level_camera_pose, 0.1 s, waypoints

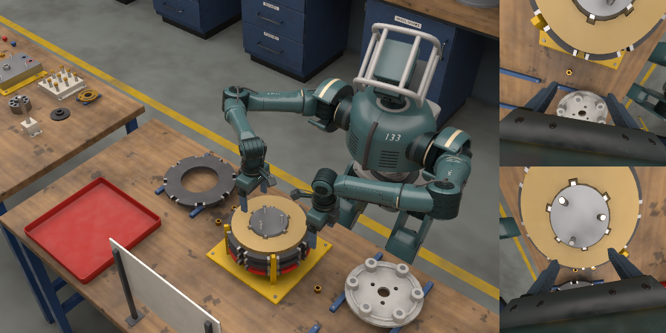R -26 1282 1244, 1 100 0, -61 1 -80, 90. L 171 1283 1097, 1 100 -1, 59 0 80, 90. Base. Camera 1490, -2 68 74, 100 3 0
R493821561501600500439501420090 L543821524501600499559500580090 B500500500

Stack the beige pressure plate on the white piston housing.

R482826570501600500437501422090 L531826529500600499562501579090
